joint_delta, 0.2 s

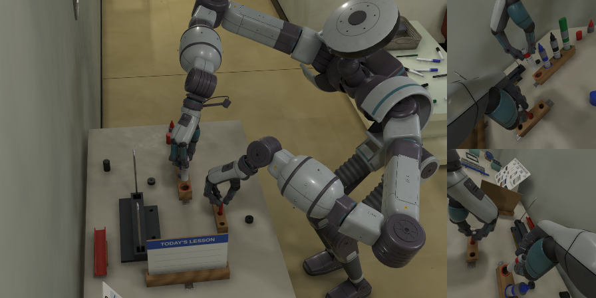R joints 147 37 -106 108 -99 53 -137, 761 2 161, 0 -1 -100, 82 57 0, 15, tips 22 38 153, 34 73 155, 9 74 154. L joints 106 56 -64 123 65 -73 34, 697 151 93, 1 0 -100, -87 49 -1, 2, tips 22 -44 152, 34 -67 154, 9 -67 154. Torso joints 287. Base. Camera 1306 1384 1384, -35 -70 -62, -91 41 4

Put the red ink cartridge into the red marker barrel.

R484503497505484485500485t501506499i499496499m500497499 L500500500501500500500498t500496499i499502499m500503499 B500500500
